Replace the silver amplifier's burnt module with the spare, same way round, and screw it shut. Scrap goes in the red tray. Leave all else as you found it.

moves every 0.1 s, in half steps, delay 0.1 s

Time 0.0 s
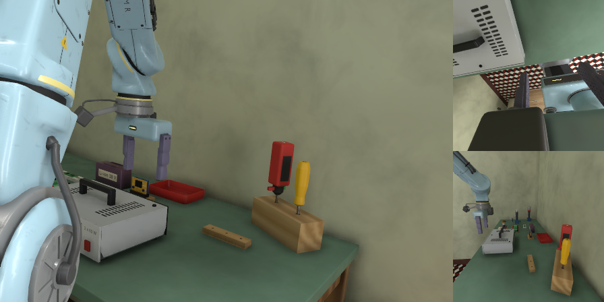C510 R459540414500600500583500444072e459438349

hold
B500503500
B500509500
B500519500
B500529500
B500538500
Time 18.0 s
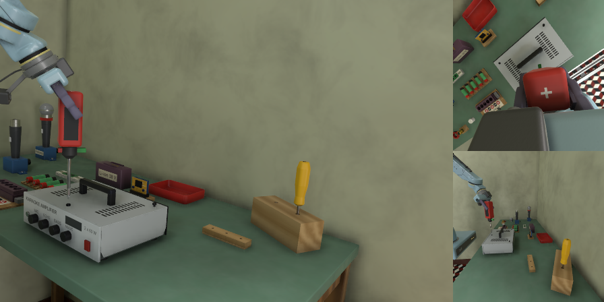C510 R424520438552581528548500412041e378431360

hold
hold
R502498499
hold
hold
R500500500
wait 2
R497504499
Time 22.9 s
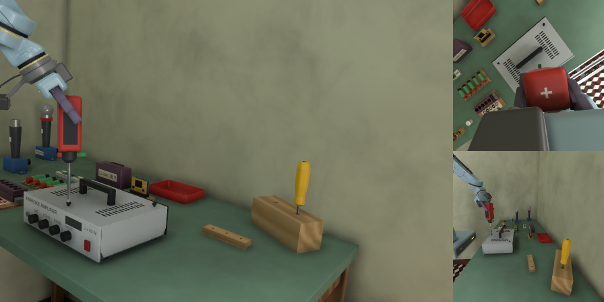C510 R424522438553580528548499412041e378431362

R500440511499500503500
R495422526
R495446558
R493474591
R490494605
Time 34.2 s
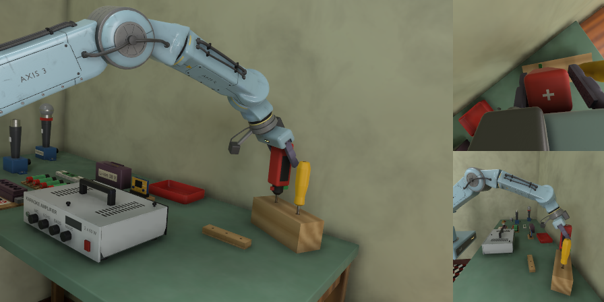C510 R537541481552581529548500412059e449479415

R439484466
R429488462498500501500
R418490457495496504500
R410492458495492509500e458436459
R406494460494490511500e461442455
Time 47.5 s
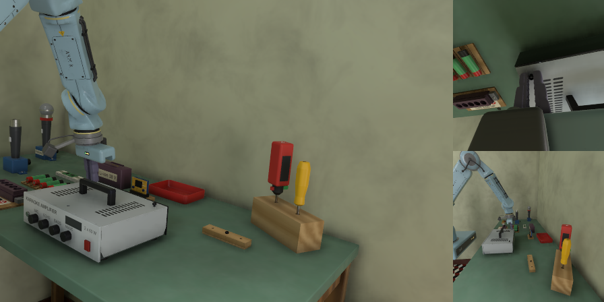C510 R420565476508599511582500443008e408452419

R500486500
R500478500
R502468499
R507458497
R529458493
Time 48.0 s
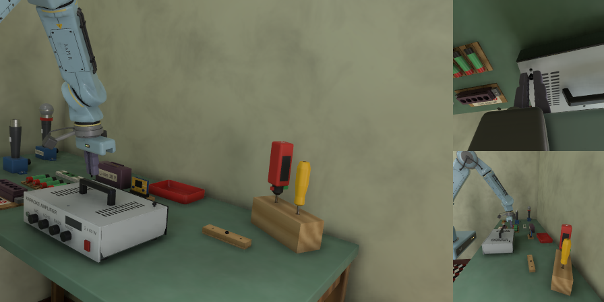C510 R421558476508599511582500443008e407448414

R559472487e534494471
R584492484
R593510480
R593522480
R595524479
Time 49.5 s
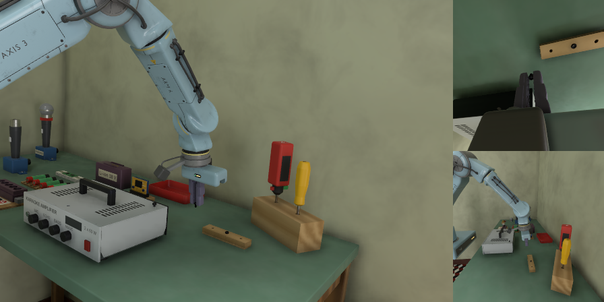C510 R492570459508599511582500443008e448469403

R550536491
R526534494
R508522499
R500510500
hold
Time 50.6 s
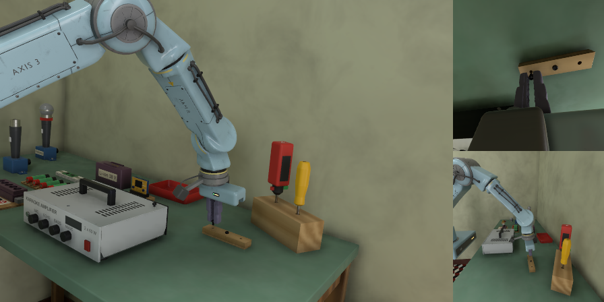C510 R500578457508599511582500443008e454476404

R500508500
R500508500e507508495
R500508500
R500508500
R498506501
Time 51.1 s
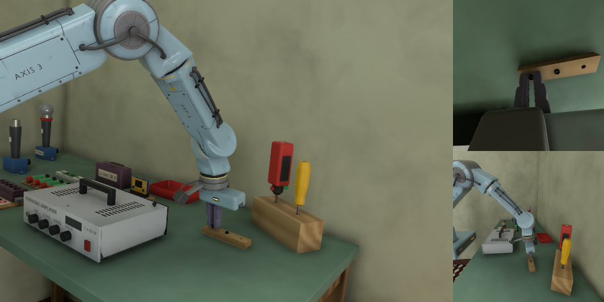C510 R500580457508599511582500443008e455478403

R500504500
hold
hold
R500502500500500500511
hold
hold
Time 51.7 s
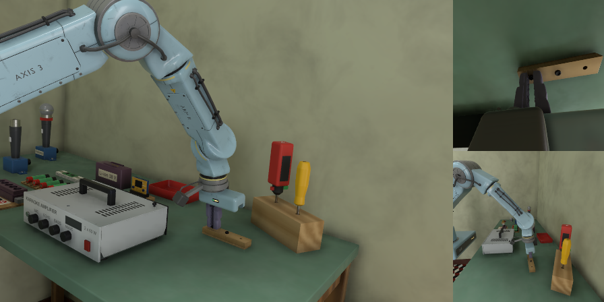C510 R499581457508599511582500443011e455478403

hold
R500500500
R498496501
R496490501
R496480501
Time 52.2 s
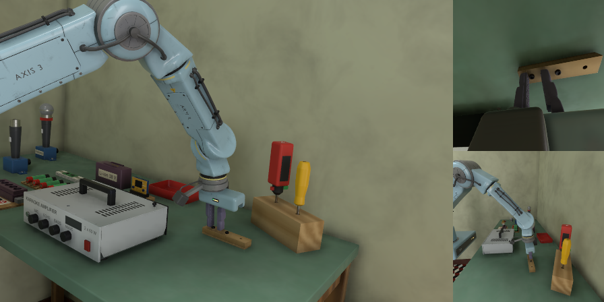C510 R499580458508599511582500443019e454478403

R496468501
R493452499
R475444491
R449440480
R427446469
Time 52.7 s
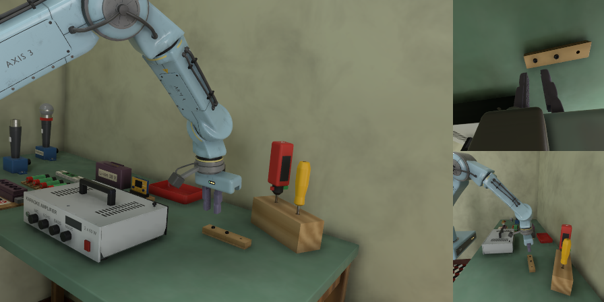C510 R493567456508599511582500443019e448467400

R412456462
R405466461
R405472461
R420488467
R449512480
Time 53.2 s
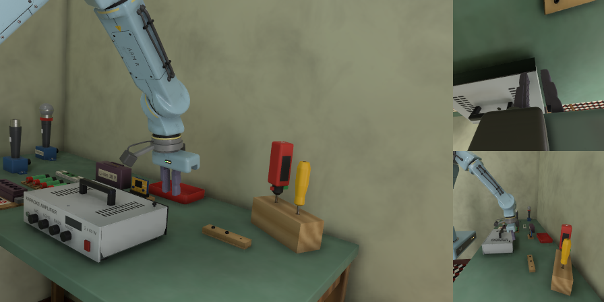C510 R469559446509599511582499443019e431450393

R475522491
R490512496
R497502499
hold
hold
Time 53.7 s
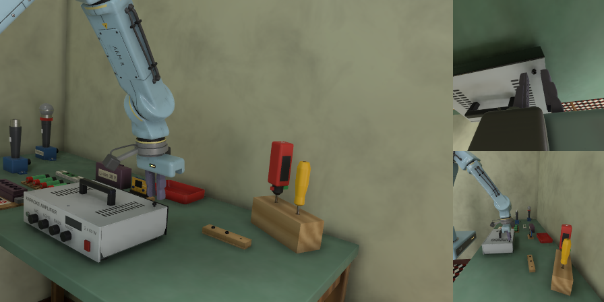C510 R465562445508599511582500443019e431450394

R501508497
R501518497
R503520497
R505514496
R503506497
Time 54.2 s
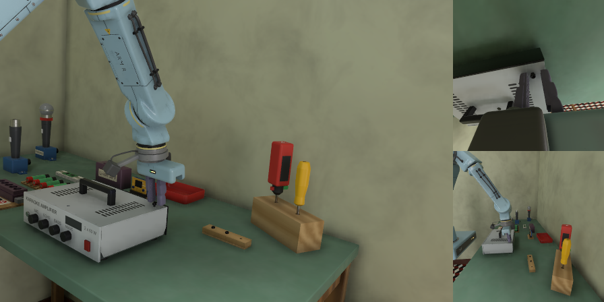C510 R466565444508599511582500443019e432452395

hold
hold
R500500500500500500488
hold
hold
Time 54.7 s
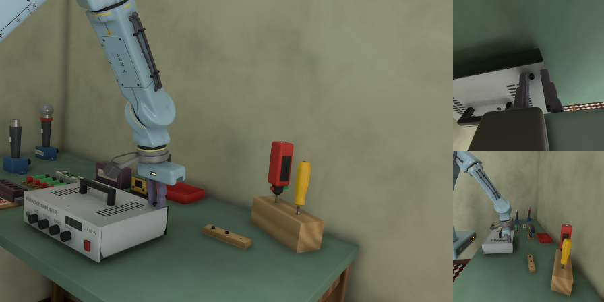C510 R466565444508599511582500443010e433452395

hold
hold
hold
R500500500500500500497
R500496500
R500490500
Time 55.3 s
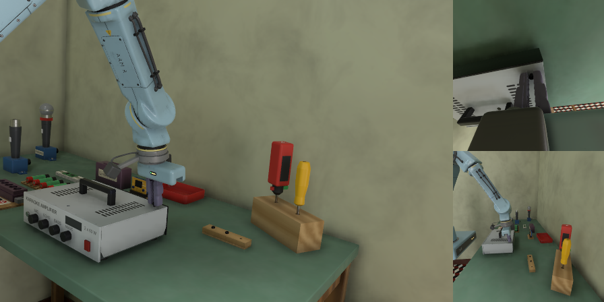C510 R466565444508599511582500443008e432452395

R500482500
R500476500
R507464501
R520458501
R546466503
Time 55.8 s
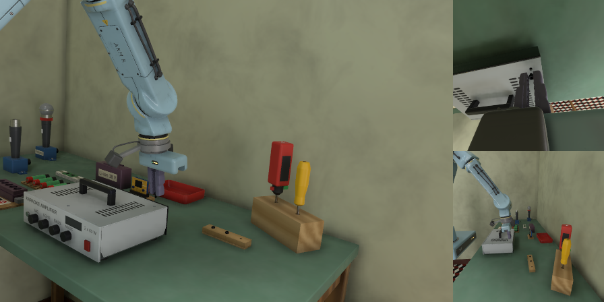C510 R468557444508599511582500443008e430449391

R573482505
R587498506e553534494
R590512505e561542497
R588526504e560548504
R586538505e558556511
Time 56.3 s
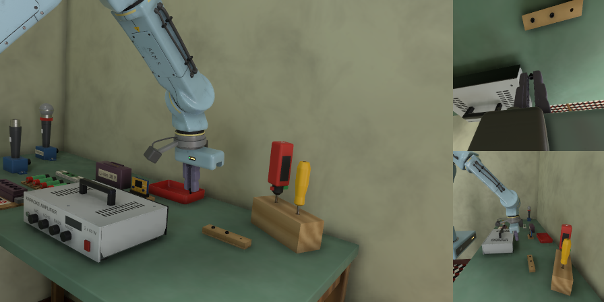C510 R490557445508599511582500443008e443458390

R581546504e555560513
R578554506e555564515
R571558506e551566514
R568558503e548568513
R553548503e537556511
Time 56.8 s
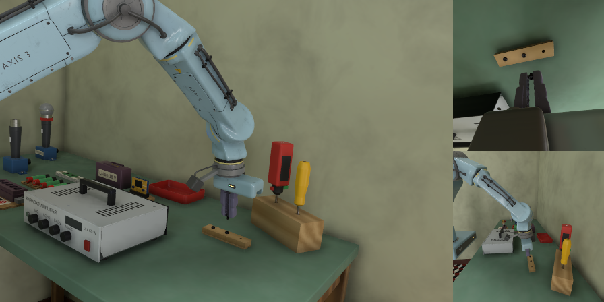C510 R511572446508599511582500443008e457476393

R536534503
R518518502
hold
R500500500
hold
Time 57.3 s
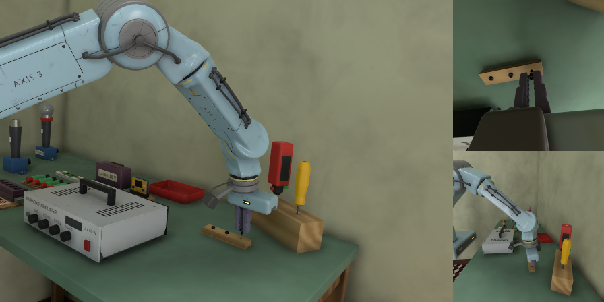C510 R516576446508599511582500442008e461481394

hold
R498506501
R499512498
R499514498
R500508500
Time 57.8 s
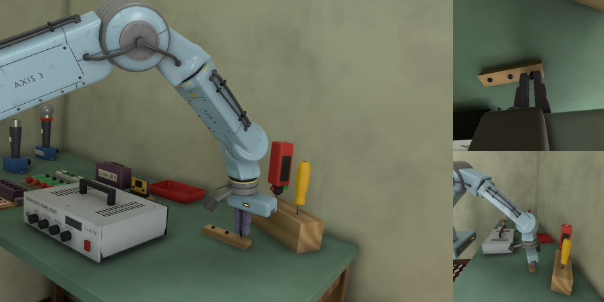C510 R516579446508599511582500442008e461482395

R500508500
R500508500
R500510500
R500508500
hold
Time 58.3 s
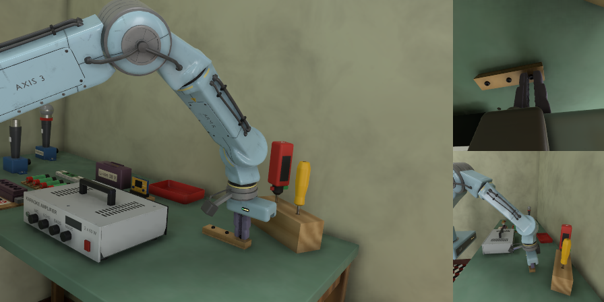C510 R516581446508599511582500443008e462483395

R500502500
hold
hold
R500502500500500500526
hold
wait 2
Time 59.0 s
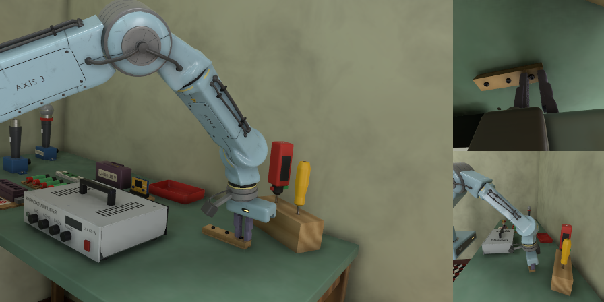C510 R516581446508599511582500442027e462483395

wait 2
R498500501
R498496501
R496488501
R497480503
R486472501500492500500
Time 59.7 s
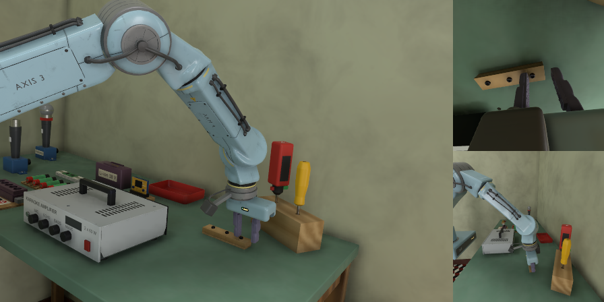C510 R515579446508599511582500442034e461482395

R467462498498480501500
R444450494498470501500
R429438494496462501500
R420432493496456501500
R416430495496454501500
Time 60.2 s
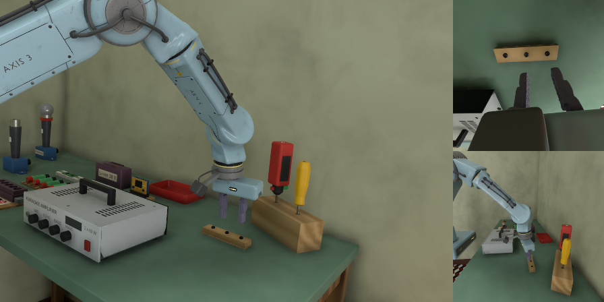C510 R502566445505599511593499464034e452468390

R414430495496454501500
R416434495494454502500
R409442493494450502500
R406454492496448501500
R404470491496448501500
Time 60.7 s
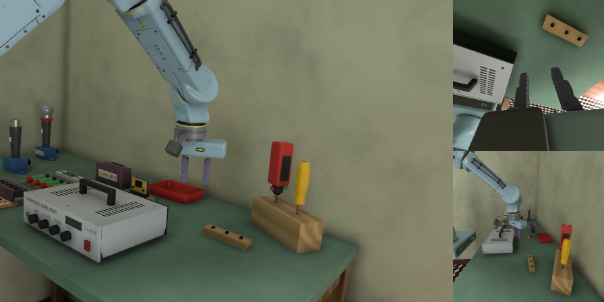C510 R478549444501600508600499509034e438452383

R402484492496446500500
R403498494496446500500
R403510494496446500500e474482495
R402518492495446498500e477486501
R402522492497446497500
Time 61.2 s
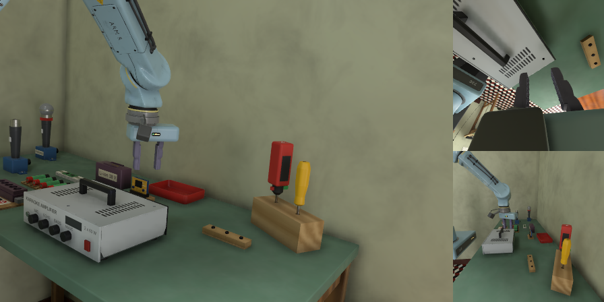C510 R452547443499600503583499556034e428446382

R409522493497450499500
R424518494496458500500
R448512495497472499500
R478506498500488500500
hold
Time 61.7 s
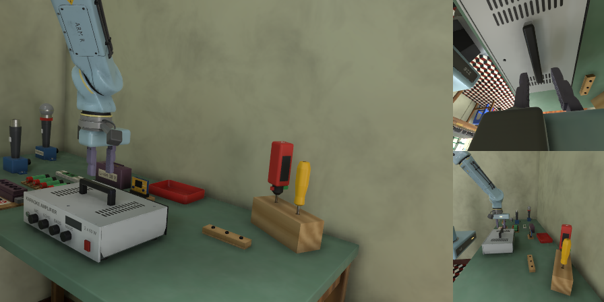C510 R432552442500600500557500582034e424444384

hold
hold
R501516504
R503530507
R503538507
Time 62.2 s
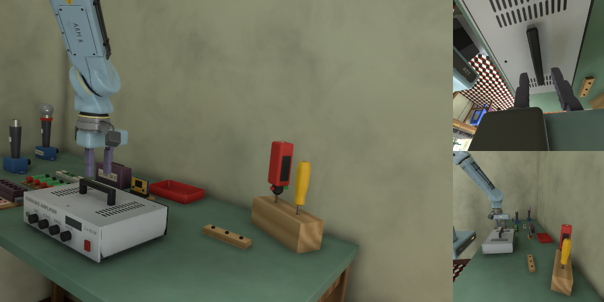C510 R432554442500600500556500583034e426445386

R501536504
R503538501
R503534501
R501520502
R500506500499498498500
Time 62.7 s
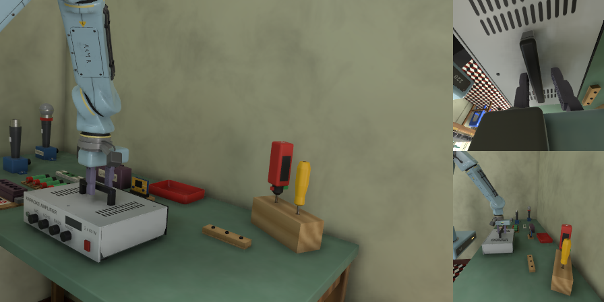C510 R433564443500600500556500583034e431450392

hold
R500500500500500500500
R501500502500500500466
R501500504
R501500504
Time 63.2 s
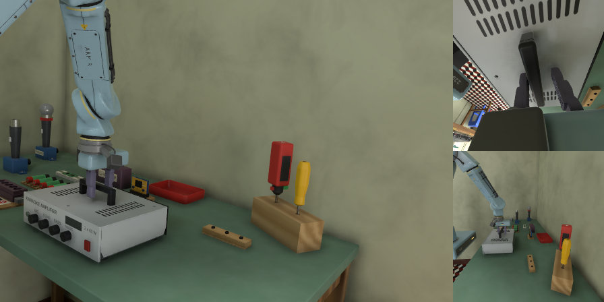C510 R433564443500600500556500583028e431450392

R503500503
hold
hold
R501498502
R501494502
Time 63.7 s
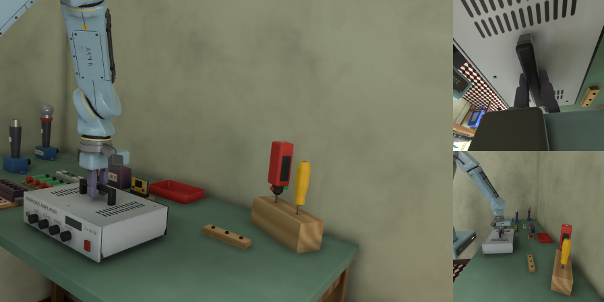C510 R433564444501600500556500583016e431450392

R501488502
R501478502
R501466502
R500454500
R500444500
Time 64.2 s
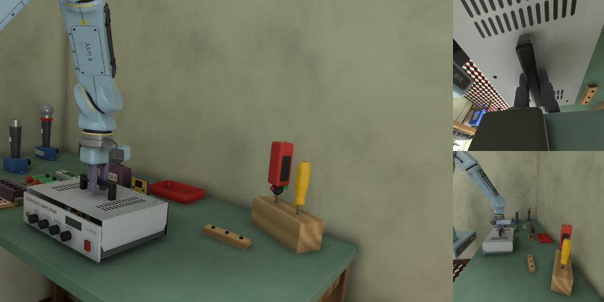C510 R433559444500600499556501583016e428447389

R501440502
R499442503501500502500
R498450501
R500456500
R500472500
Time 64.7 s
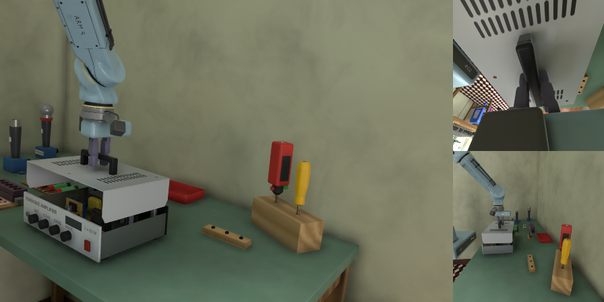C510 R433545444500600500556500583016e421442382

hold
hold
hold
R514480492
R531462481e492490469
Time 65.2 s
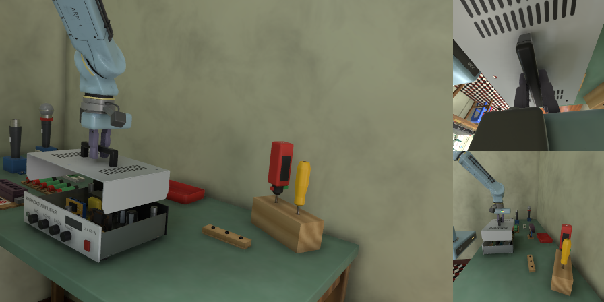C510 R434542444500600500556501583016e420441381

R556466463
R578482447
R588492439
R590492438
R590492440
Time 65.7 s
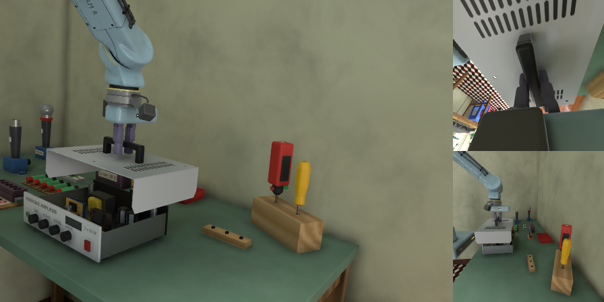C510 R454537429500600500556500583016e422440370

R590492440
R588494441502500499500
R590494438e534520461
R590494438
R588496441
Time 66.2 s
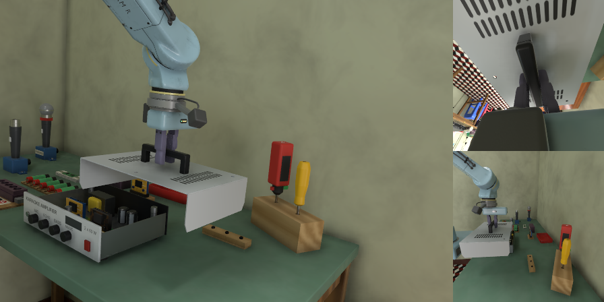C510 R478535412500600500556500583016e430445360

R580510447
R568530454
R544548470
R524560484
R507566495
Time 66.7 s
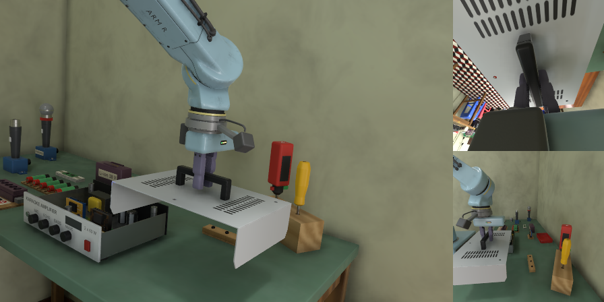C510 R494545401500600500556500583016e441453355

R500566500
R499564503
R498564501
R498552501e529528502
R497538499
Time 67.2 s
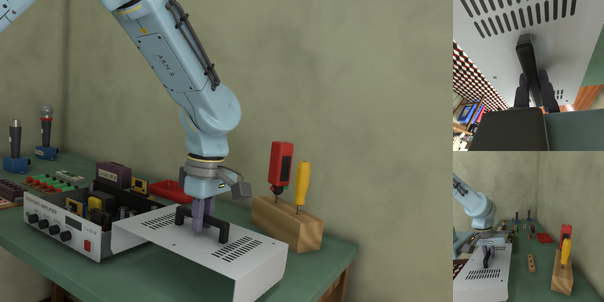C510 R494563402500600500556500583016e450460357

R500524500
R500512500
R500502500
hold
hold
R500500500498500501518
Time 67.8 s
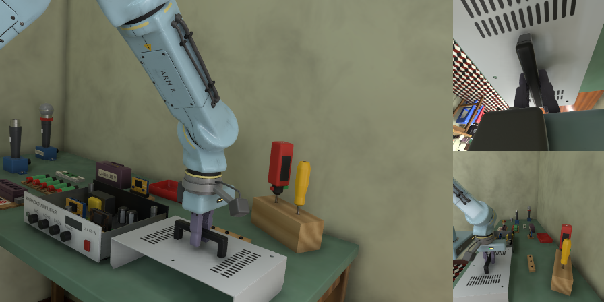C510 R494567402501600500556500583016e451462357

hold
hold
hold
hold
hold
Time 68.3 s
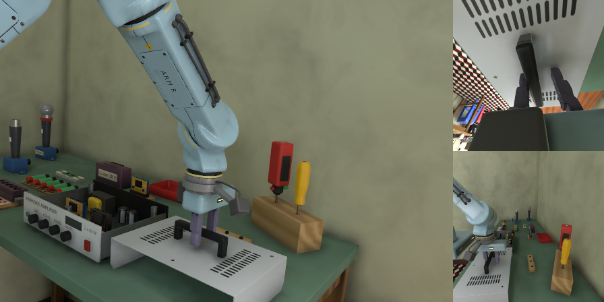C510 R494567402500600499556500583034e451462357

R497500499
R497500497
R499486496
R499464498
R491442504
R475428512
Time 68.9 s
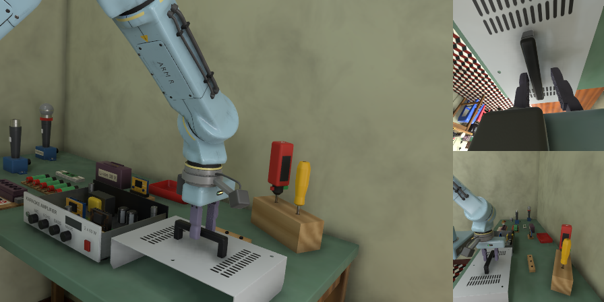C510 R493560401500600499556500583034e447458356

R453440523
R429470537
R413496547501502502500
R410510549e474480527
R407516548e478484532
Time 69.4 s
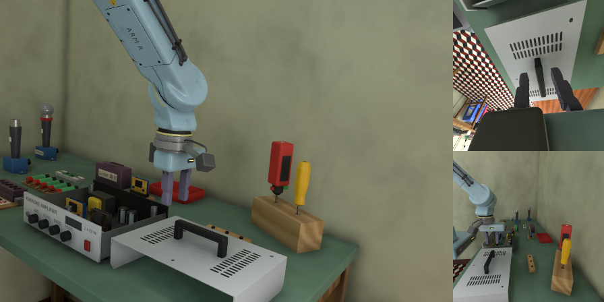C510 R474553412500600500557500582034e437449362

R407518548e479484539
R407516548e478486543
R411516546500502500500e479490545
R411518546e481492549
R413520546e482496552
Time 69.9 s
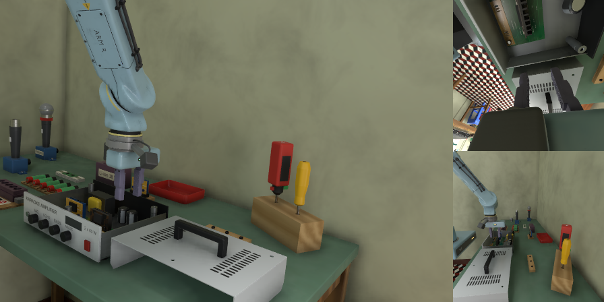C510 R449558425500600500557500582034e431446374

R431526536500500500500e492504550
R458534523e504512543
R482530509e511512528
R493516503e507506512
Re501502502
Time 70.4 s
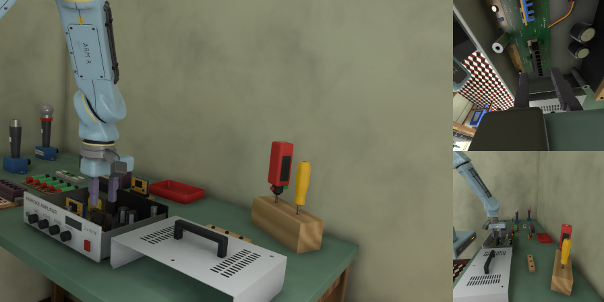C510 R438565431500600500557500582034e431448384

hold
hold
R501520504
R502544506500498500500
R502554506
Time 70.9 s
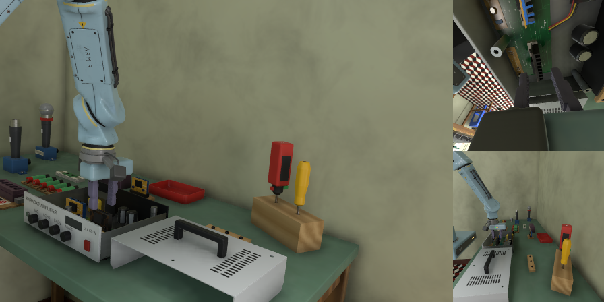C510 R439569432500600500557500582034e434450387

R501548502
R500530500
hold
hold
hold
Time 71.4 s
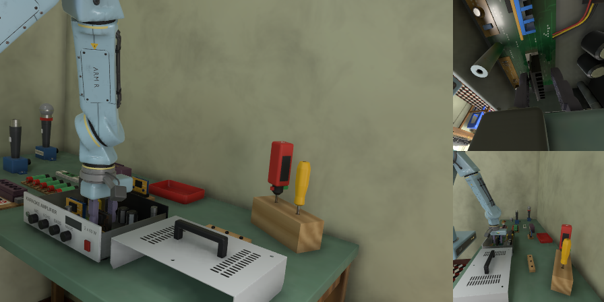C510 R439576432500600500556500583034e437454392

R501500504499500498466
R504500505
R504500505500500500500
hold
hold
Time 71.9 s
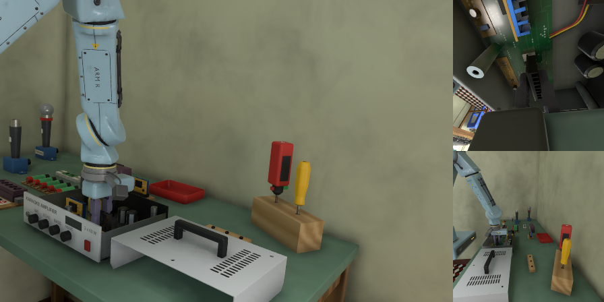C510 R439576433500600500556500583015e437454393

R500498500
R500490500
R500480500
R500466500
R500454500
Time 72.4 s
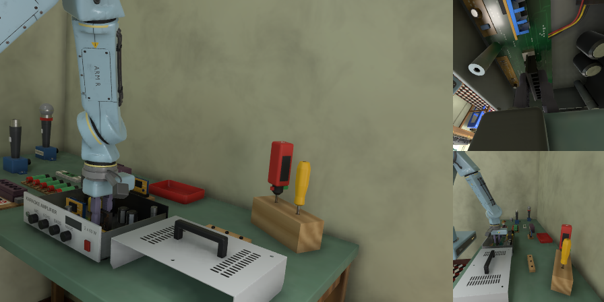C510 R439573433500600500556500583015e435452390

R500452500
R498454501
R498468501
hold
hold
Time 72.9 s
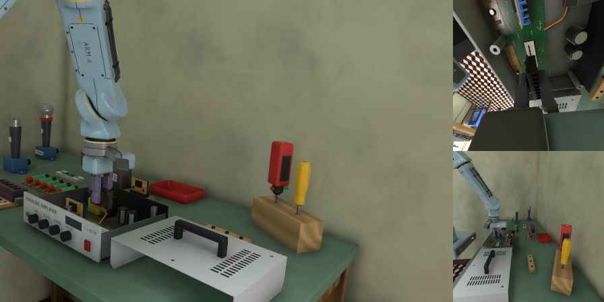C510 R439563433500600500556500583015e431448384

hold
R500476500
R501450504
R506432519504500499500
R513436542507500497500e480484482
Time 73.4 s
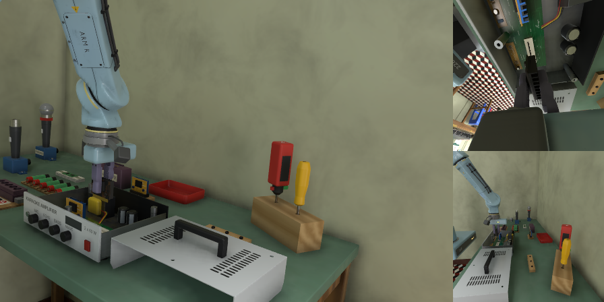C510 R440554435501600501556499583015e426444380

R522466571512500493500e504504511
R530500591517500489500e523520541
R532522601518500486500e529530557
R534526601518500486500e526534565
R534528603519500488500
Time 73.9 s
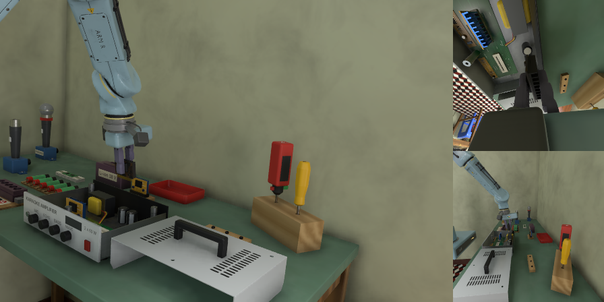C510 R448553458510598515556482581015e431449390

R533528603521500487500
R532528601520500486500
R533528603518500486500
R533530605520500486500
R533530603520500486500
